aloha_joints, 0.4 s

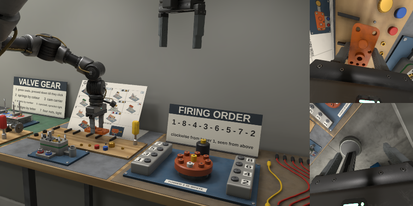R joints -30 147 39 90 -82 46 128, 500 -389 486, 0 0 -100, 0 -100 0, 110. L joints 88 25 -117 71 -63 6 77, 604 281 62, 1 0 -100, -87 -49 -1, 58. Torso joints 863. Camera 36 -891 484, 60 77 -22, 79 -61 3
[1.532, 0.445, -2.035, 1.238, -1.099, 0.109, 1.340, 0.53, -0.528, 2.564, 0.682, 1.570, -1.436, 0.810, 2.227, 1.00, 0.863]

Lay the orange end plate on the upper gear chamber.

[1.605, 0.632, -1.959, 1.815, -1.205, -0.063, 1.675, 0.43, -0.530, 2.559, 0.685, 1.577, -1.432, 0.805, 2.235, 1.00, 0.865]
